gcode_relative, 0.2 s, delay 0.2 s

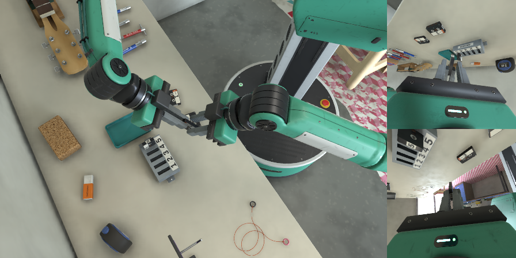R 466 -357 121, -4 72 -70, -100 -5 0, 7. L 465 -326 113, 4 -69 -73, 100 5 0, 26. Camera 760 -269 796, -39 -8 -92, -24 97 2

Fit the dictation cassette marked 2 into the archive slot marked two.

T1 G91 G1 X1.5 Y-0.7 Z-0.1 A-0.7 B-0.3 C0.5 S0.0
T2 G91 G1 X-1.5 Y16.1 Z15.8
